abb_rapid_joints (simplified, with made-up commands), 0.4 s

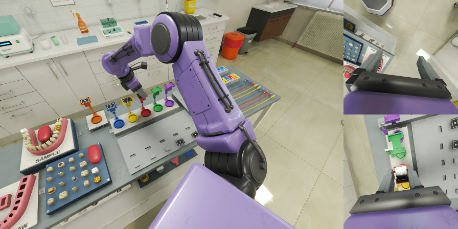R joints 135 17 3 78 -19 -79 -34, 559 -423 177, -13 -39 -91, -92 38 -3, 37. L joints 161 -17 -50 107 52 -89 -29, 380 447 343, 0 0 -100, 0 100 0, 94. Torso joints 826. Base. Head -53 48. Camera 98 -63 650, 40 -53 -75, -80 -61 0
T_ROB_R: MoveAbsJ [134.6,16.7,2.8,77.7,-19.0,-78.8,-33.9], v10, fine, tool0;
T_ROB_R: g_MoveTo 37.5;
T_ROB_L: MoveAbsJ [161.3,-16.6,-50.2,107.1,51.9,-88.8,-28.8], v10, fine, tool0;
T_ROB_L: g_MoveTo 94.0;
Set_torso [825.9];
Set_base [0.0,0.0,0.0];
Set_head [-52.7,48.4];

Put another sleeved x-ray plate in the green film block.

T_ROB_R: MoveAbsJ [138.5,16.4,2.3,80.7,-18.1,-80.3,-33.2], v40, fine, tool0;
T_ROB_L: MoveAbsJ [161.3,-16.6,-50.3,107.2,51.9,-88.8,-28.8], v10, fine, tool0;
